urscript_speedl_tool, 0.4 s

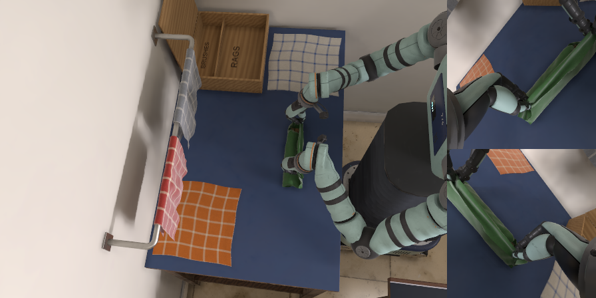R 141 1289 626, 27 96 -5, -96 27 -2, 0, tips 12 33 105, 15 43 106, 4 41 105. L 120 1288 452, 28 96 -1, 94 -27 -21, 0, tips 12 -31 105, 17 -42 105, 3 -41 104. Base. Camera 1364, -8 92 38, 100 9 0

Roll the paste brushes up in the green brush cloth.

speedl(in_tool([-0.006, 0.064, 0.002, 0.17, -0.01, 0.01]), a=5) # right
rq_move(255) # right
set_thumb([0.000, 0.000, 0.000]) # right
set_index([0.000, 0.000, 0.000]) # right
set_middle([0.000, 0.000, 0.000]) # right
speedl(in_tool([-0.007, -0.063, 0.002, -0.16, 0.00, -0.02]), a=5) # left
rq_move(255) # left
set_thumb([0.000, 0.000, 0.000]) # left
set_index([0.000, 0.000, 0.000]) # left
set_middle([0.000, 0.000, 0.000]) # left
set_base([0.000, 0.000, 0.000])
